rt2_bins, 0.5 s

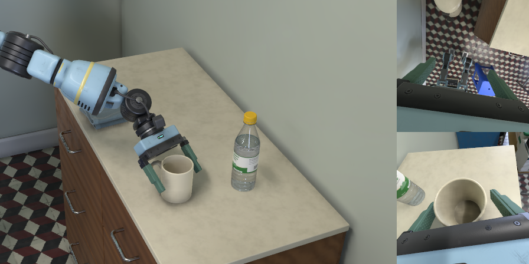R 507 -883 60, 25 -75 -61, -95 -31 -1, 110. L 366 -1 277, 0 0 -100, 0 -100 0, 110. Camera -37 -2034 1068, 38 73 -56, 90 -43 5

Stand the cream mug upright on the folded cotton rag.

0 128 128 128 128 128 128 108 128 128 128 128 128 128 0
